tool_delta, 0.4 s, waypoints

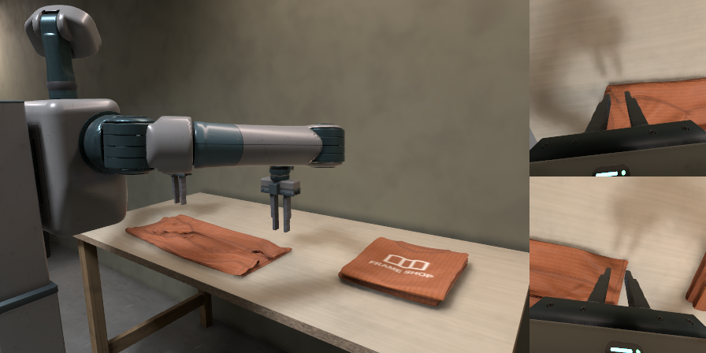R 44 416 1228, 0 100 0, 81 0 -59, 33. L -383 416 1620, 0 100 0, 77 0 -63, 34. Base. Camera 503, -1 19 98, 100 3 0

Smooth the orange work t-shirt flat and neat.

R506499504500500507500 L507499505500500500500 B500500500
